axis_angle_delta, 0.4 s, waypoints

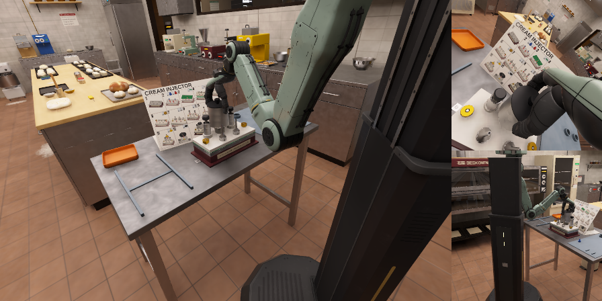R 405 -413 202, 0 0 -100, 75 -67 0, 84, tips 20 5 149, 31 107 150, 8 108 150, -13 50 72. Base. Camera 211 472 535, 16 -83 -53, -99 -15 -6

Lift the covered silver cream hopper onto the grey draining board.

position: 2.2 -2.0 2.8; gripper: 7.0; thumb: 0.1 2.2 0.0; index: -0.1 -1.2 0.0; middle: 0.0 -1.1 -0.1; ring: 0.0 0.1 -0.4
base: 0.0 0.0 0.0
